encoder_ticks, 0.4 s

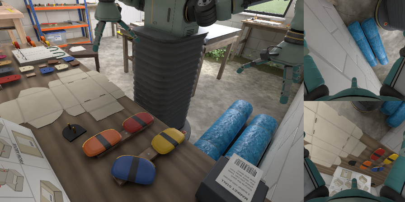R joints 104 6 -88 90 -114 115 138, 449 54 1035, 0 0 -100, 0 100 0, 142, tips 0 -109 127, 95 55 129, -95 55 129. L joints 51 126 -65 117 -99 87 -122, 164 588 982, 0 0 -100, 0 -100 0, 142, tips 0 109 127, 96 -55 129, -96 -55 129. Torso joints 334. Base. Camera 796 634 1242, -59 -55 -59, -72 69 6
3231,2112,1051,3075,753,3351,3614,142,0,-109,127,95,55,129,-95,55,129,2624,3486,1314,3380,926,3039,659,142,0,109,127,96,-55,129,-96,-55,129,334,0,0,2048

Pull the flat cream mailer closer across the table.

3227,2112,1052,3078,749,3350,3617,142,0,-109,127,96,55,129,-96,55,129,2624,3485,1308,3382,925,3033,663,142,0,109,127,96,-55,128,-96,-55,128,290,0,0,2048
